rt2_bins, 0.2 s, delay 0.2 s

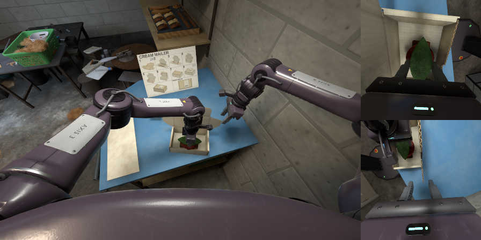R 510 -221 214, 2 24 -97, 99 -11 -1, 40. L 455 -56 71, 0 1 -100, -100 10 0, 57. Base. Head 0 56. Camera 128 -4 764, 56 0 -83, 0 -100 0

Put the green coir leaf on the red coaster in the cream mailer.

0 128 128 128 128 128 128 162 128 128 127 128 128 128 147 128 128 128 128 128
